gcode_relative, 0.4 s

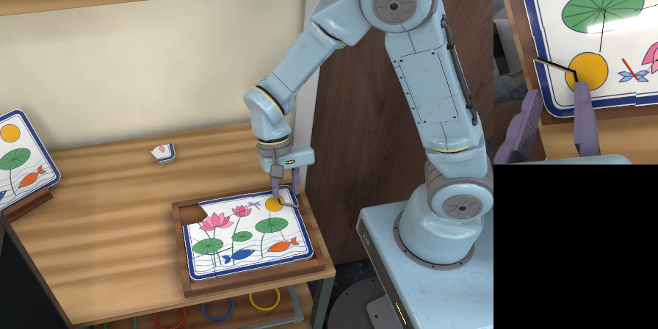R 375 -118 900, -3 41 -91, 100 3 -1, 33. Base. Camera 568 486 1648, -14 -67 -73, -98 21 -1

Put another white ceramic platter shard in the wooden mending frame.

G91 G1 X0.4 Y1.2 Z-2.3 A0.1 B-1.8 C0.0 S28.2
